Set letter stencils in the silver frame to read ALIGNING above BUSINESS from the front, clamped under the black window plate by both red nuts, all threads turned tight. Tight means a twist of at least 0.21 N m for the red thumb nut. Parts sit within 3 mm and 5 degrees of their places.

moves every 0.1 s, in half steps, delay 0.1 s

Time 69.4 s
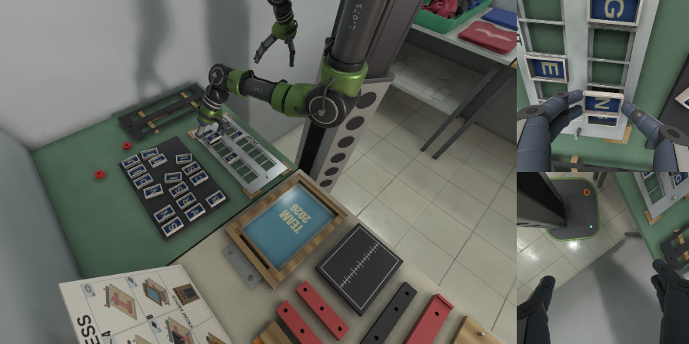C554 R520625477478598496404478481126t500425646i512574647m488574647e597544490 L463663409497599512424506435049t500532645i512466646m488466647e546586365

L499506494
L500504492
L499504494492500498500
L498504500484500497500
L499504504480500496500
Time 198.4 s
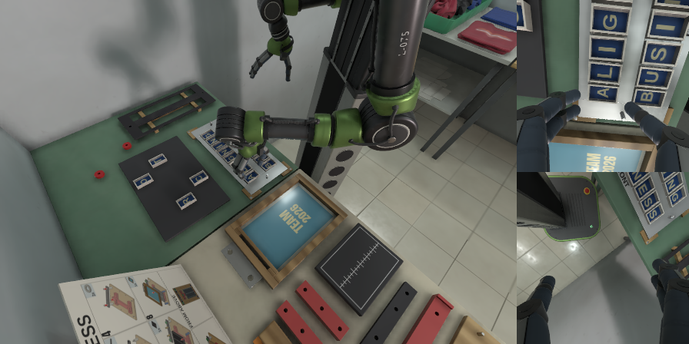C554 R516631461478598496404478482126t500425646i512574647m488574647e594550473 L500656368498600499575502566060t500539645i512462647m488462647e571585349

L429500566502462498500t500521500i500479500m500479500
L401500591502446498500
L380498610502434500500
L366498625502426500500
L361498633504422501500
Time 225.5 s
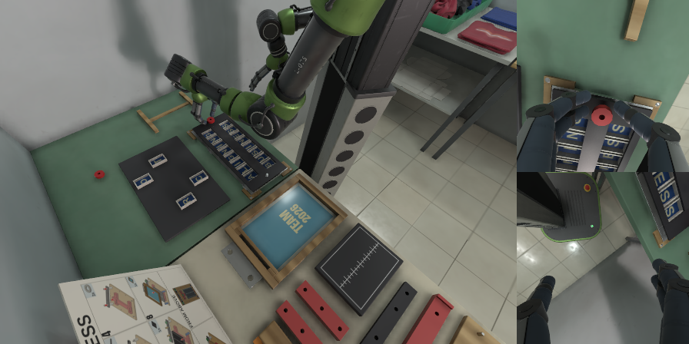C554 R516645461479598496404478482126t500425646i512574647m488574647e594564472 L453661433500600500566500575031t500524645i512477647m488475647e512601370

L590500478
L569502525t500489498
L504500574t500493498
L444500569t500498499
L414500522
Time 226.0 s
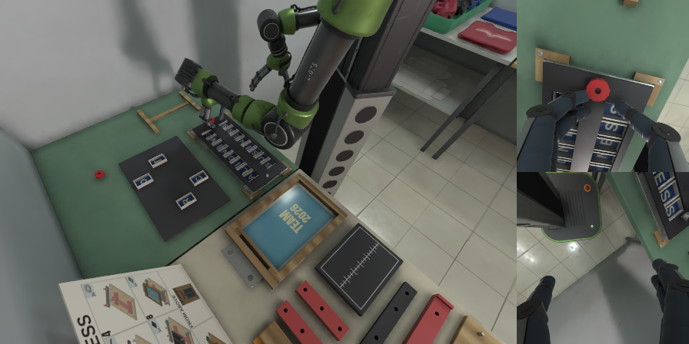C554 R517644460478598496404478482126t500425646i512574647m488574647e594564472 L464661430499600500566501575032t500524645i512472648m488477647e520603365

L435500467t500501500i500510498
L498500424i500503499
L556500431
L590500478i500499500
L569502525t500489499
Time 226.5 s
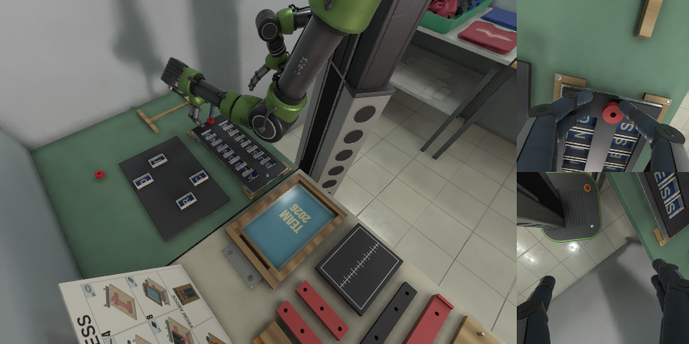C554 R516645462479598495404478482126t500425646i512574647m488574647e594564472 L457661427500600500566500575038t500533647i512478646m488477647e520603364

L504498574t500493499
L444500569t500498500
L414500522i500506499
L435500467t500501500i500510498
L498500424i500504500m500505499
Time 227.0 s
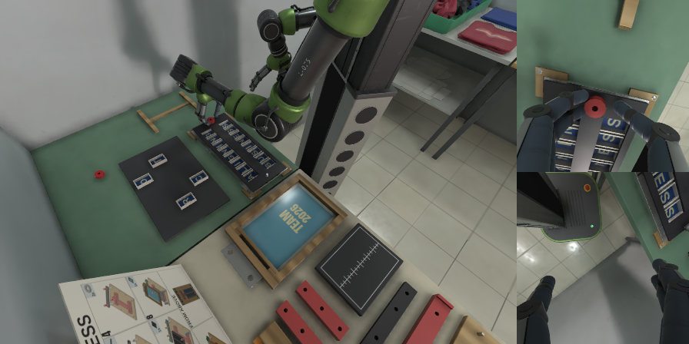C554 R516645460478598496404478482126t500425646i512574647m488574647e594564472 L457661434499600500566501575033t500523645i512474647m488473648e514601369

L556500431i500501500
L590500478
L571502511t500489498i500499500
L511498530t500493499
L465500524t500498500
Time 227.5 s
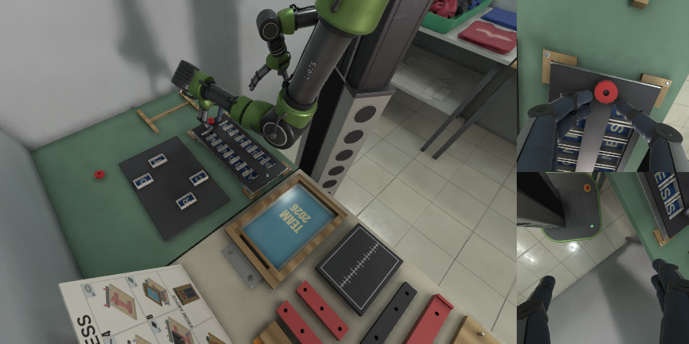C554 R516645460478598496404478482126t500425646i512574647m488574647e594564472 L464661428499600500566500575031t500524645i512476647m488477647e521604364

L457500514
L472500507t500501500i500503499
Li500502500
Li500501500
hold
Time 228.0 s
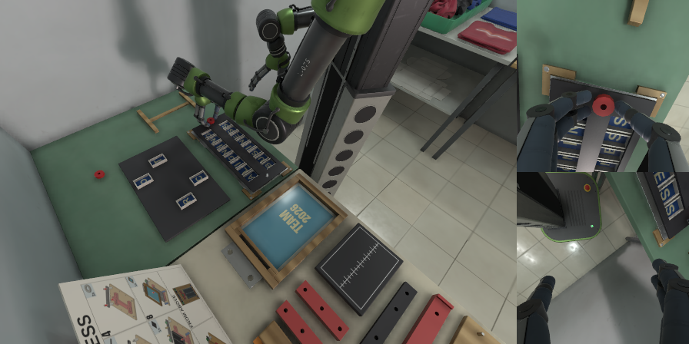C554 R516645461479598496404478482126t500425646i512574647m488574647e594564472 L458661431500600500566500575030t500524646i512477646m488477647e517602367

hold
hold
L504500470
L514500450
L536500472
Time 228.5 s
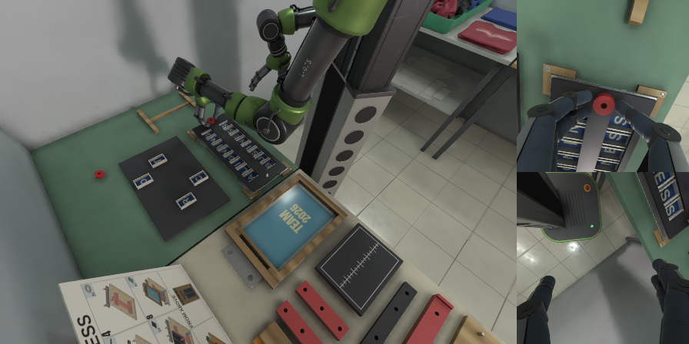C554 R516645461478598496404478482126t500425646i512574647m488574647e594564472 L458661430500600500566500575031t500525646i512477646m488477647e517602366

L549500519
L514500566t500497500
L462500580t500499500
L423500540
L421500487i500511498
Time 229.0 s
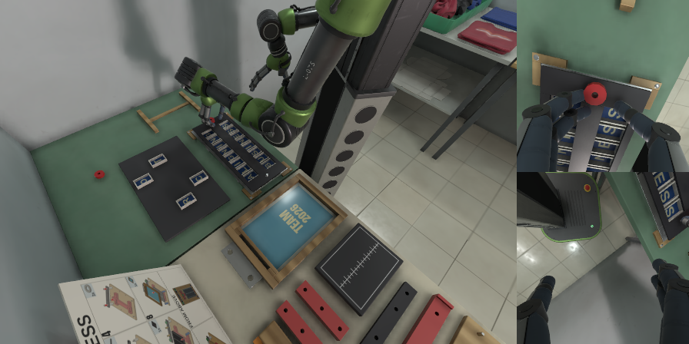C554 R516645460478598496404478482126t500425646i512574647m488574647e594564472 L462661432499600499566501575034t500524646i512468648m488477647e518603367

L471500439
L534500419i500501500
L579500458
L588504506
L530500558t500490498
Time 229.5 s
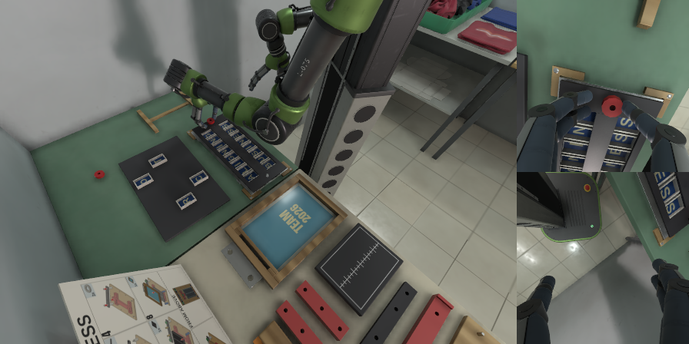C554 R516645462479598495404478482126t500425646i512574647m488574647e594564472 L458661427500600500566500575037t500532647i512478646m488477647e518603365

L467500579t500497499
L423500542t500499500
L421500489t500501500i500511498
L471500439
L534500419i500502499
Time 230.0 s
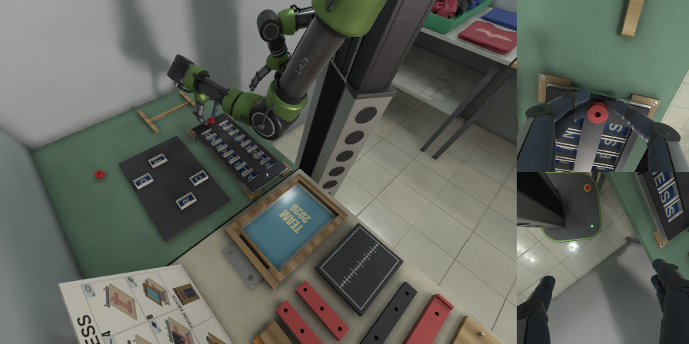C554 R516645460478598496404478482126t500425646i512574647m488574647e594564472 L455661434500600500566500575031t500523645i512476647m488475647e513601370

L579500458i500499500m500501500
L588502506t500493499
L530500558t500490499
L467500579t500497500
L421500542i500504500
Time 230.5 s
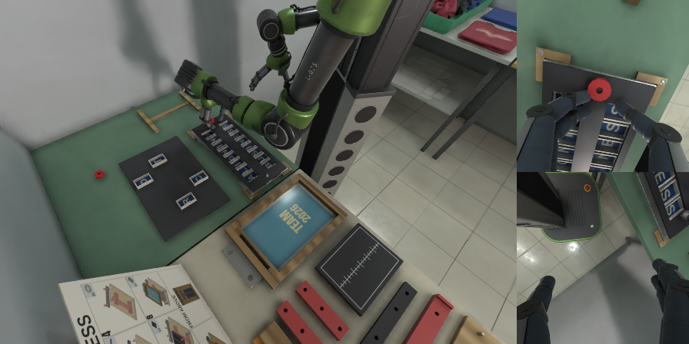C554 R517644460478598496404478482126t500425646i512574647m488574647e594564472 L463661431499600500566501575033t500523645i512470647m488477647e518603367

L419500489t500501500i500511499
L468500441i500507499
L534500419i500502499m500503499
L579498458
L592502499
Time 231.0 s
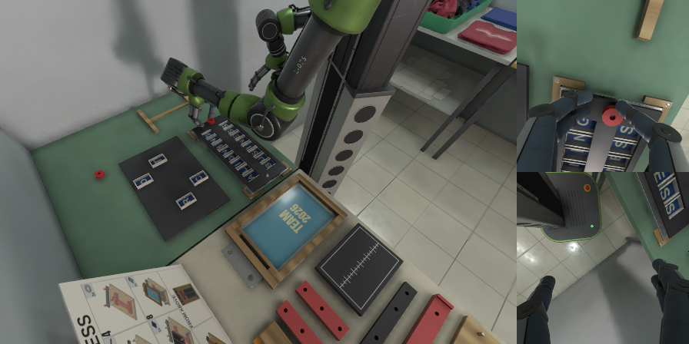C554 R515645461479598495404478482126t500425646i512574647m488574647e594564472 L453661430499600501566500575036t500530647i512478646m488477647e515602367

L536500527t500489498
L478500528t500497499
L456500516i500502500
L464500509t500501500i500504500
Li500502500
